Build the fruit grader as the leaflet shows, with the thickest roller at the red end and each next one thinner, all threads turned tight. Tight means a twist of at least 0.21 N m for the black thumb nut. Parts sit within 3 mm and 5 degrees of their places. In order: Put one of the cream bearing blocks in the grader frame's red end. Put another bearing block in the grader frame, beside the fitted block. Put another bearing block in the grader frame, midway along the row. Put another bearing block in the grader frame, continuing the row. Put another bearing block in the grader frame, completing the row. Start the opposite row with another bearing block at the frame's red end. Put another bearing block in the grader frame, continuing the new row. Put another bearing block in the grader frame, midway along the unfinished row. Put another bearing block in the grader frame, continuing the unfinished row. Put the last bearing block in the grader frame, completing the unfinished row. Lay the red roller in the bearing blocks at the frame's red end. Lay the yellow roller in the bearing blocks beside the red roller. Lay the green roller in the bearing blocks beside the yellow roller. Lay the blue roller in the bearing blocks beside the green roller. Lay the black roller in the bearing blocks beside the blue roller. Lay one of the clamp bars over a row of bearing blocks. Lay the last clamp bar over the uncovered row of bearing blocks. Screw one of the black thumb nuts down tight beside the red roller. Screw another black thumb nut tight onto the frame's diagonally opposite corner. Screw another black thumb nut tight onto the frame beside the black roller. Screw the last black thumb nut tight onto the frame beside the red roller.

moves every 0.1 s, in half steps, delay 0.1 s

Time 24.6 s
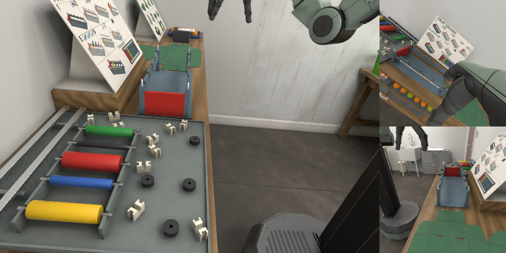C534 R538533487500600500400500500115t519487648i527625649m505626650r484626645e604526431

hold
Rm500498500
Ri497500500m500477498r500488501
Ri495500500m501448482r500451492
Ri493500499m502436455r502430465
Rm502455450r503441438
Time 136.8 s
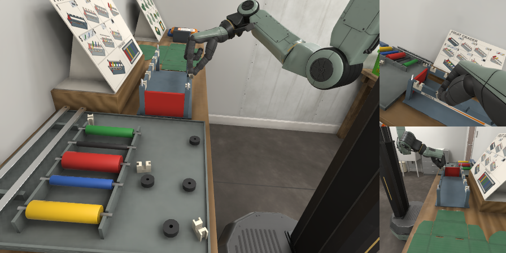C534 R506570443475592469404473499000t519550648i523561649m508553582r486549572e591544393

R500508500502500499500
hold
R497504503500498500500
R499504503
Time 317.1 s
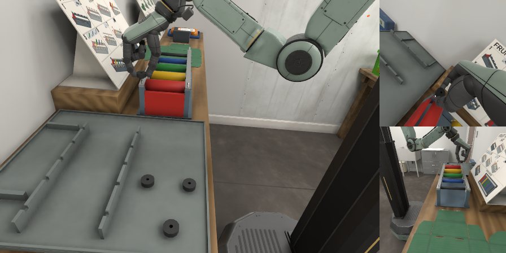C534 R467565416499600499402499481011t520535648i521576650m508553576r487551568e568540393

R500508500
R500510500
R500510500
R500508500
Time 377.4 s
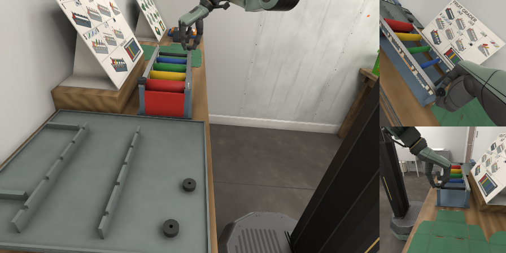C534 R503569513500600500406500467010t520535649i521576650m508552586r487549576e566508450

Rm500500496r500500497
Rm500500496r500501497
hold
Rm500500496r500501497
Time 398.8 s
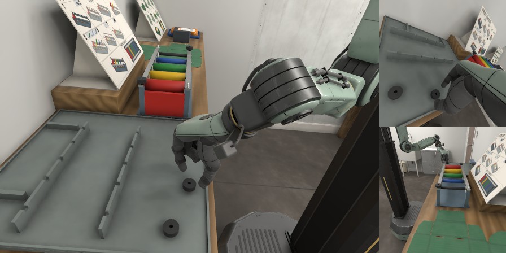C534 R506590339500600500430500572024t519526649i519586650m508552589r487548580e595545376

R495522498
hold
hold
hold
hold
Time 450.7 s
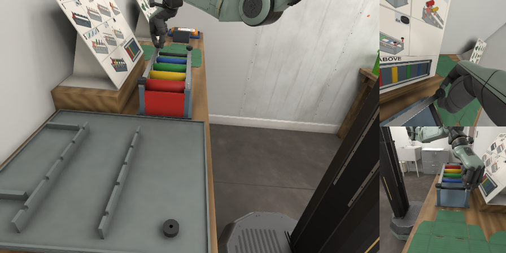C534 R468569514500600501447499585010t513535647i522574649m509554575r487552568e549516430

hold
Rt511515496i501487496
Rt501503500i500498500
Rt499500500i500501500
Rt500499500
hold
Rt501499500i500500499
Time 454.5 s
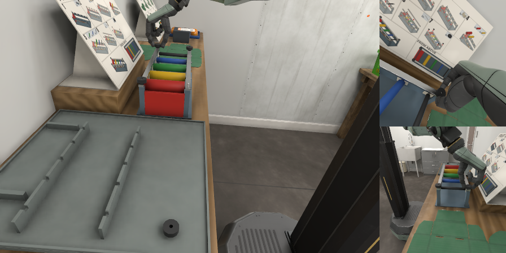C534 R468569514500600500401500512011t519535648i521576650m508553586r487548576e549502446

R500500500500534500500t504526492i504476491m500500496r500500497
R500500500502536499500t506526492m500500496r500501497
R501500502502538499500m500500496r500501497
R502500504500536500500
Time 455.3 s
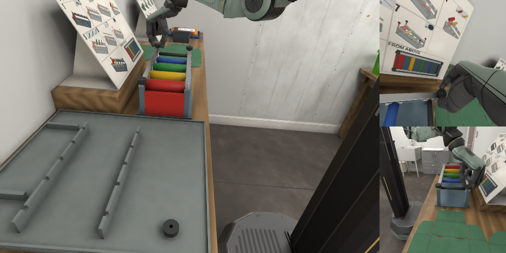C534 R468569513500600500419500558011t512534648i523575650m508553577r487550569e551514435

R499500498500512500500r500502499
R498500496500510500500
R498500496499510498500
R499500498499512498500t512526491i502478492
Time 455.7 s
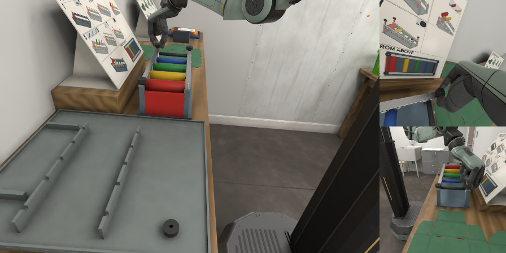C534 R468569514499600500425500566010t516535648i522575649m508554576r487552567e551516433

R499500498500518500500
R501500497500522500500
R502500499500518500500
R502500499502512499500t513526491
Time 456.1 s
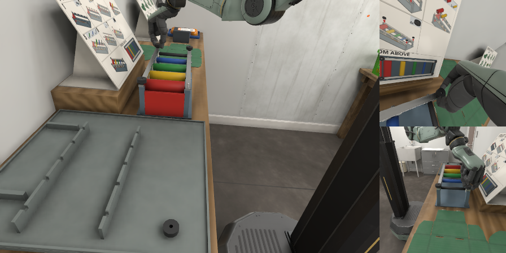C534 R468569514500600500434500575010t516535648i521575649m508554576r487552567e550516432

R502500499501510497500
R502500499499510498500
R502500499500508500500
R502498499500508500500t514526491
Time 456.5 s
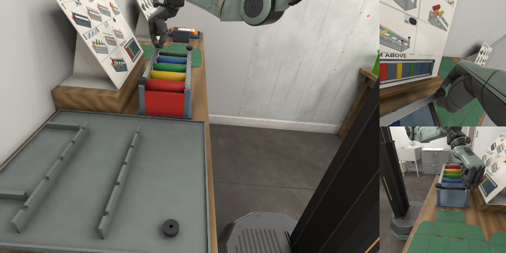C534 R468569514500600500439500579010t516535648i521575649m508554576r487552567e550516431

R502498499500508500500
R502500499500508500500
R502500499500508500500
R502500499500508500500t515527491i503479493
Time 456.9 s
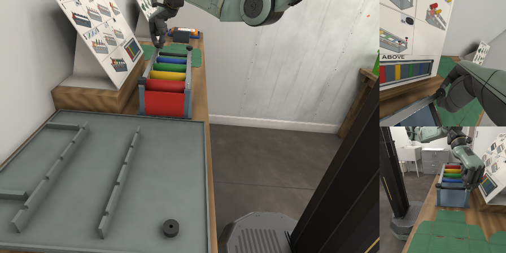C534 R468569514500600500442500582010t516535648i521575649m508554576r487552567e550517430

R502498499500508500500
R502498499499508498500
hold
R500500500500504500500t516527491
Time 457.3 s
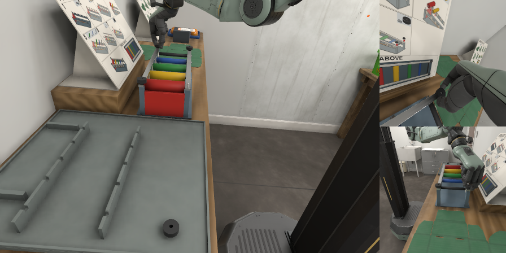C534 R468569514500600500446500584010t516535648i521576650m508554576r487552567e549516430

hold
R502498499500504500500
hold
Rt512522493i502482494
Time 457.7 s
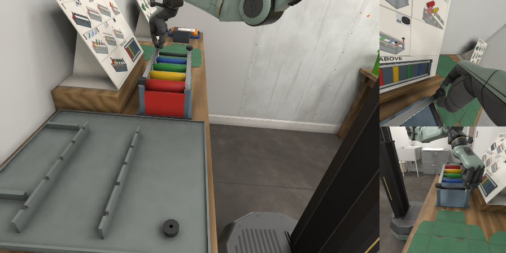C534 R468569514500600500446500584010t516535648i521576650m508554576r487552567e549516430

Rt506508498i501493498
Rt500499500i500501500
hold
R500500500t501499500
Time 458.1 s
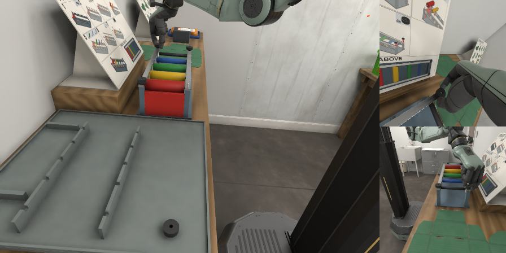C534 R468569514500600500447500585013t515534648i521578650m508554576r487552567e549516430

Ri499500500
Rt501498500i500502500
Rt501496500i499504500
Rt501496500
Ri500501500m500499503r500499503
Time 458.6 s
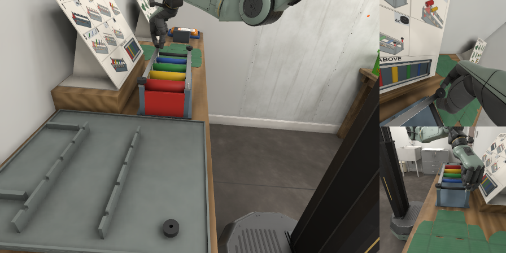C534 R468569514500600500447500585017t516531648i520580650m508554576r487552567e549516430

Rt502500500m500500507r500499506
Ri500501500m500500507r500499506
Rt503501501i500501500m500500504r500499506
Rm500500503r500498505
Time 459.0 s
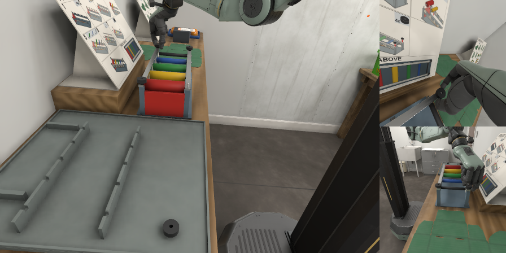C534 R468569514500600500447500585019t518529648i520582650m508553582r487551573e549516430

Rm500500503r500498505
R502496499t500498500i499501500
R501480497t500496500i499503500m500500503
R501460493500498500500r500500501
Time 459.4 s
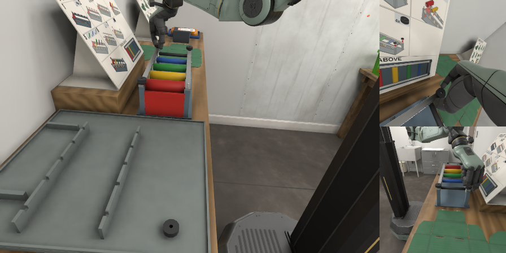C534 R468569514500600500447500585020t519529649i520583650m508553586r487549579e549516430

R504450468500494500500m499500502
R509452435499490498500m499500502
R515470404499484498500
R516490382500480500500
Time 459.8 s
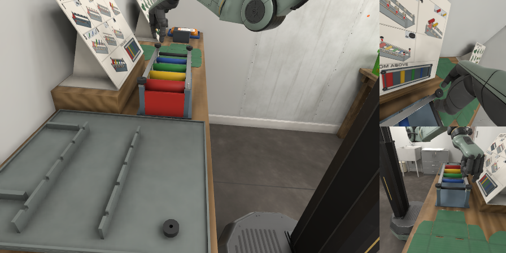C534 R469559507500600500444500583024t519526649i520586650m508553588r487549580e551520426

R518506370497478499500
R520510369497476499500
R518510370497474499500
R518510370497472497500
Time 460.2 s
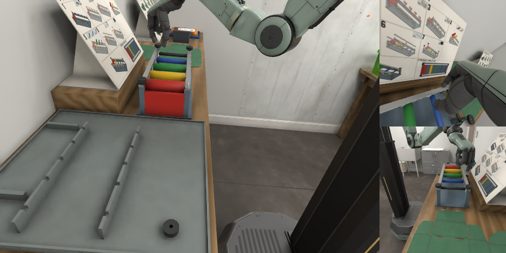C534 R473558480499600501431499573024t519526649i520586650m508553589r487549580e560532410

R518508370497470497500
R517510368497468499500
R517510368497466499500
R520510369497466499500
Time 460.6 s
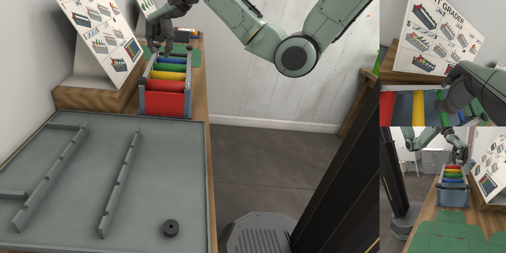C534 R477560451500600501417499556024t519526649i520586650m508553589r487549580e571540397

R518508370497466499500
R518510370497466499500
R518510370497466499500
R520508369497464499500
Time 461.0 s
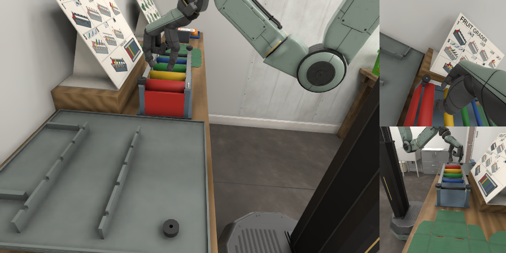C534 R481561422500600501406499533024t519526649i520586650m508553589r487549580e582543387

R518508370497464499500
R518510370497466499500
R517510368497466499500
R517508368497466499500
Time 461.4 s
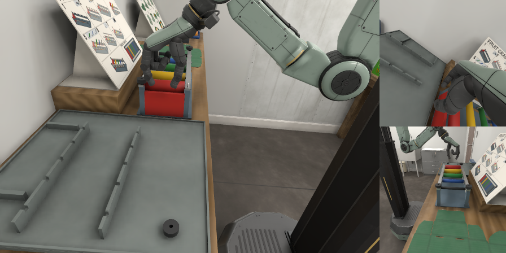C534 R485563394500600501400500507024t519526649i520586650m508553589r487549580e590545381

R518508370497468499500
R520510369496468500500
R518508370496470500500
R518508370497472499500
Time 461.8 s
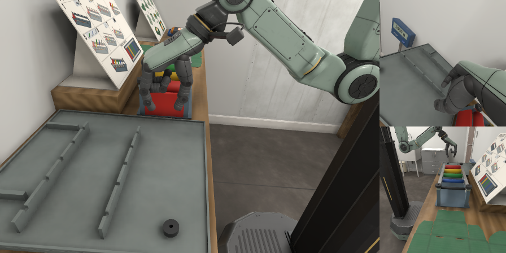C534 R489565365500600501402500482024t519526649i520586650m508553589r487549580e595545379

R518508370497472499500
R517510368497474499500
R518516370498478501500
R518526376496480502500
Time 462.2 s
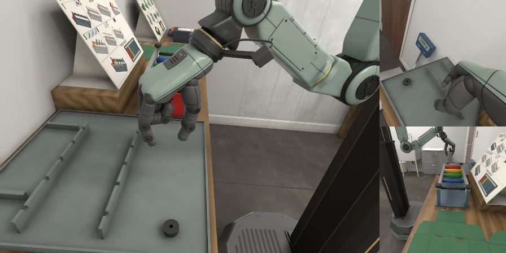C534 R493566337500600501407501463024t519526649i520586650m508553589r487549580e592545377

R512546403496484500500
R508570438497490499500
R504574470
R502562490
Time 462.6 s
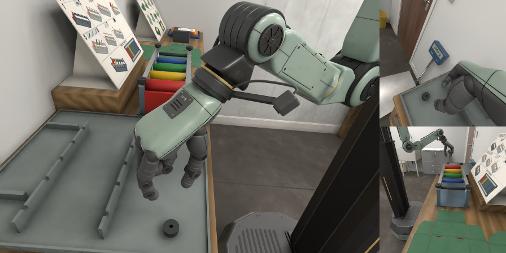C534 R495576316500600501412501452024t519526649i520586650m508553589r487549580e591545374

R502538499
R503516501498498501500
hold
hold
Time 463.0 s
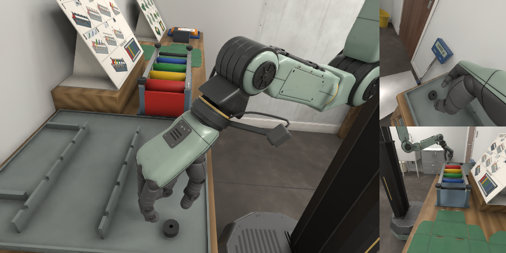C534 R496585314500600500413500451024t519526649i520586650m508553589r487549580e593545376

R500520496
R501540493
R501546493
R501540493
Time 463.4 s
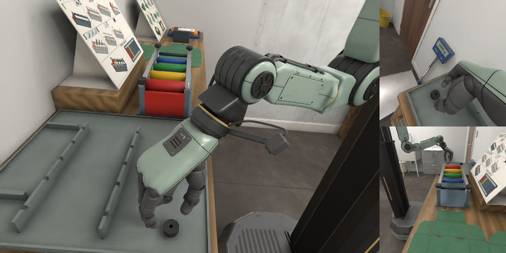C534 R496590313500600500413500451024t519526649i520586650m508553589r487549580e593545376

R500522496
R502506499
R500500500
hold
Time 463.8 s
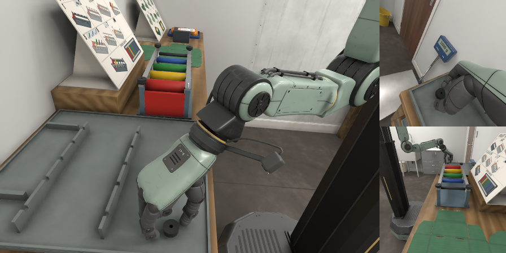C534 R496595312500600500413500451024t519526649i520586650m508553589r487549580e593545376

Rt500503500i500498500
Rt500506500i500495500
Ri500495500
Rt500505500i501494500
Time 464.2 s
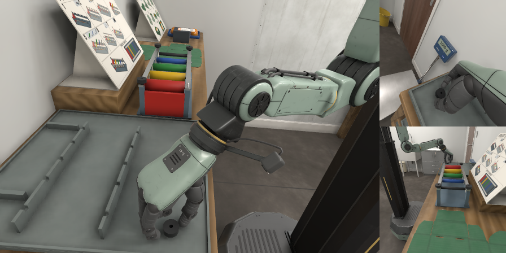C534 R496595312500600500413500451019t519530649i520584650m508553589r487549580e593545376

Rt500505500i501494500
Ri501494500
Rt500505500i500494500
Rt500503499i500496499
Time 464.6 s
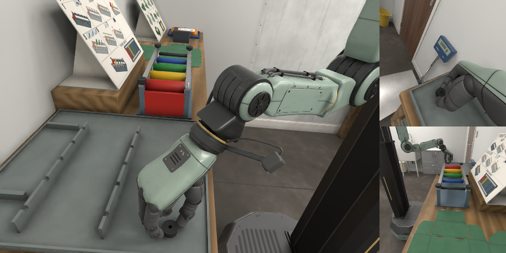C534 R496595312500600500413500451012t519534649i521578651m507553589r487549580e593545376

Rt501508497i501492497m500500498r500500497
Rt501513496i502488496m501500496r500500496
R500496500
R501480502m500500496r500500497
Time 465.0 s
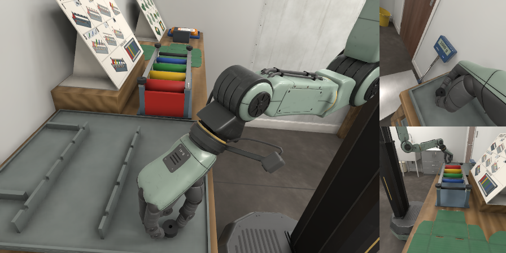C534 R496595312500600500413500451011t519535648i521577650m508553586r487549576e593545376

R501460506m500500496r500500497
R501442528m500500496r500500497
R502434556i501488497m500500496r500501497
R505446587t502512497m500500496r500501497
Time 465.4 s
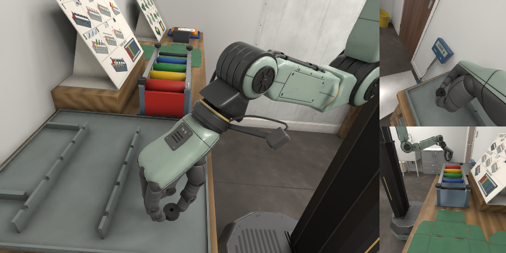C534 R496585317500600500413500451011t519535648i521577650m508553581r487549573e594545376

R505460611
R506470619m500500497r500501497
R505474618502502499500
R504478616
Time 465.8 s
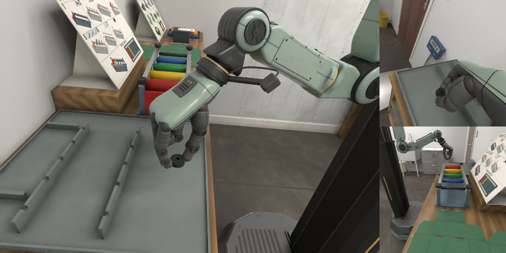C534 R498576341500600499413499451011t519535648i521577650m508553577r487550569e601545380

R505478613m500501499r500501498
R505476613
R505476613502502499500
R505478613
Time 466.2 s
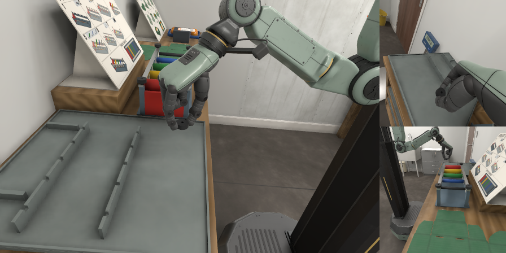C534 R499571366499600499412499452011t519535648i521577650m508554576r487551567e604545379

R503478612
R504476614
R505476618
R505476618
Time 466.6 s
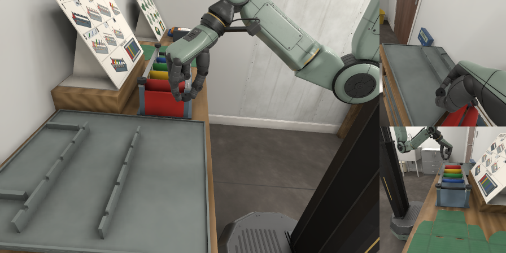C534 R500566390499600499412499452011t519535648i521577650m508554576r487551567e598545380

R503480608501502497500
R504490590
R503506562
R501514537
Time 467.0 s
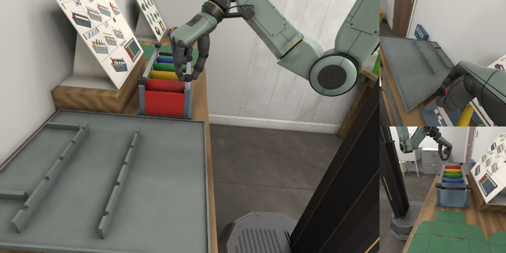C534 R501563412499600499412499453011t519535648i521577650m508554576r487551567e589544386

R500508515
R500502504
hold
R500500500502500499500
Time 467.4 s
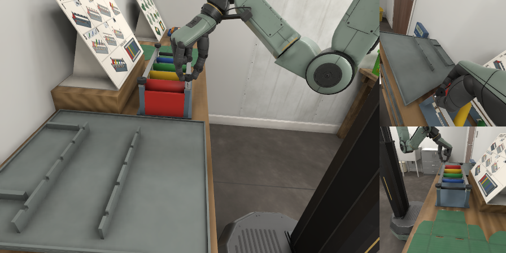C534 R501564415500600499412500453011t519535648i521577650m508554576r487551567e588544388

hold
hold
R500500500
R503502501501500502500
R503504501
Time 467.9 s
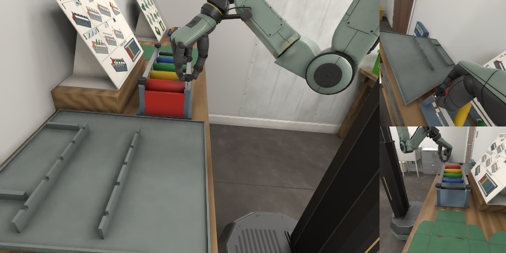C534 R501564415500600500412500453011t519535648i521577650m508554576r487551567e588544388

R503506501503500501500
R500508500
R500510500
R500510500
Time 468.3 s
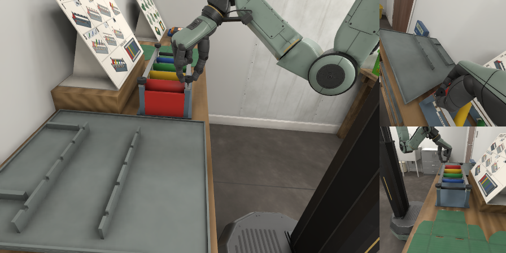C534 R502566415499600501412500453011t519535648i521577650m508554576r487551567e589544387

R500508500
R500508500
R500508500
R500508500
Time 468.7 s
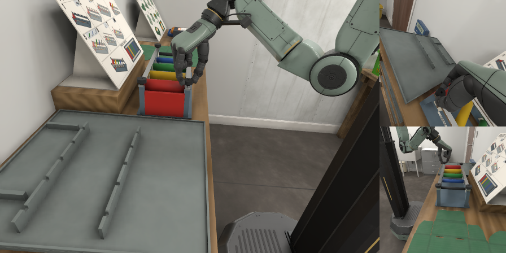C534 R502568415499600501412500453011t519535648i521577650m508554576r487551567e590545386

hold
hold
R503498501497500499500t501507498i501493498
R504494505t500501500i500499500
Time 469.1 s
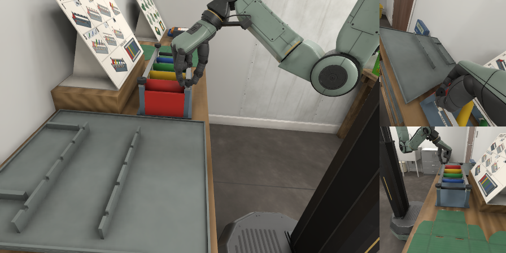C534 R502568415499600501412500453011t519535648i521577650m508554576r487551567e590545386

R506494524t500499500i500499500
R509496540t500498500i500499500
R520498541i500497499
R532500534t500498500i501497499
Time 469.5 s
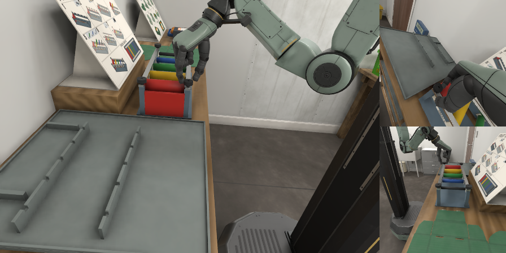C534 R503568421499600500412499453015t519534648i520583651m508554576r487551567e588544388

R541500515t500496500i500499498
R543500494t500494501i500503499m500499505r500498505
R534500477m500498509r500497507
R522500464t500497500i499504500m500498509r500498509
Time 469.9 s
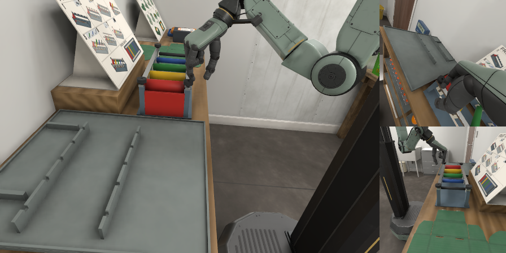C534 R512567423499600500412499453019t519529649i520582649m508553579r487550570e592545387

R503502457i499504501m500498505r500499507
R486502458i499505501m500499504r500500505
R469502470i499506501m500500503r500500503
R459500485i499508501
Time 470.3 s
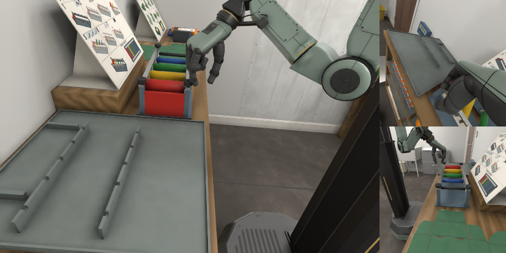C534 R512568414500600500412500453019t519527648i520581649m508551587r487548578e596545382

R457500506m499501502
R459500522i499506500m499501502
R474500535i499503500
R494500542i499498500
